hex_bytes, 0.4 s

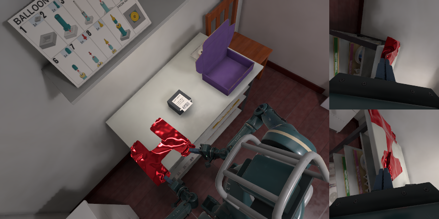R -83 1224 310, -90 35 24, -28 -92 28, 2. L -234 1225 154, -70 41 58, -30 -91 28, 2. Base. Camera 1247, -18 88 43, 98 20 0

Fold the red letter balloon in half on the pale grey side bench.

7FD77D80C77D7F87ABFFF80277780C76F8007FDFFF800800800
